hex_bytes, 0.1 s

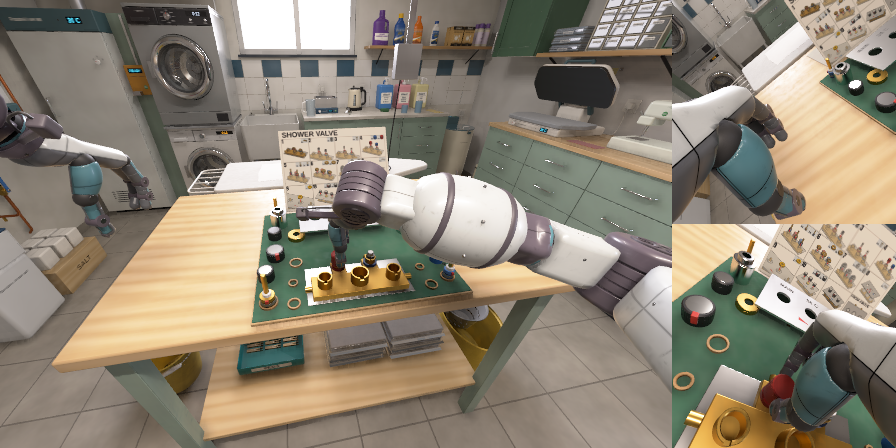R 7 406 487, -2 100 -1, -8 1 100, 17, tips 20 31 153, 23 81 154, 9 56 79. L -412 246 419, 0 100 1, 0 1 -100, 75, tips 21 -11 154, 30 -105 155, 6 -106 154. Base. Head -10 33. Camera 482, 0 54 84, 100 0 0

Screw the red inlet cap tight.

8087FE8087FA7EDA35FBC7FB7D680D8008188008008008008008008008008008005E7800800800800800800800800800800800800800800
